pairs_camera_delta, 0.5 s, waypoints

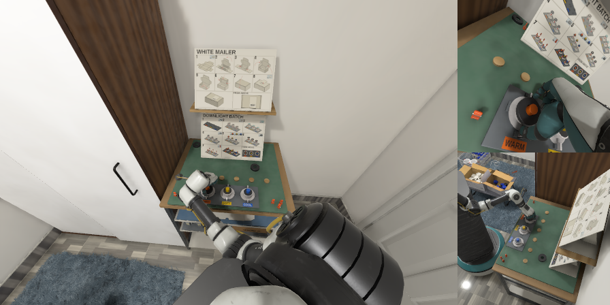R -115 190 828, 0 75 66, 22 -65 73, 43, tips 15 7 125, 15 86 126, 7 44 73, -10 41 63, -22 40 57. Base. Head -43 42. Camera 754, 0 -74 -67

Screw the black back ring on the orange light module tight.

position x=-1 y=+1 z=+1 rotation rx=+0.0 ry=-43.9 rz=-38.8 grip=-1 thumb thumb_x=+0 thumb_y=+0 thumb_z=+0 index index_x=+0 index_y=+0 index_z=+0 middle middle_x=+0 middle_y=+0 middle_z=+1 ring ring_x=+0 ring_y=+0 ring_z=+2 little little_x=+1 little_y=-1 little_z=+2 | base forward=+0 left=+0 turn_left=+0.0
